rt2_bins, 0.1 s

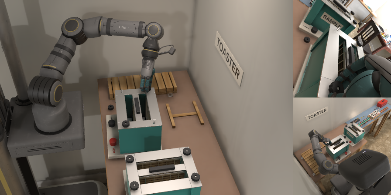R 442 -2 168, 0 0 -100, -51 -86 0, 19, tips 14 24 104, 17 56 106, 3 54 105. Base. Camera 256 -1022 1009, 13 75 -65, 99 -17 0

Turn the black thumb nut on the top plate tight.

0 129 128 128 128 128 136 192 129 127 128 127 129 128 128 128 128 128 128 128
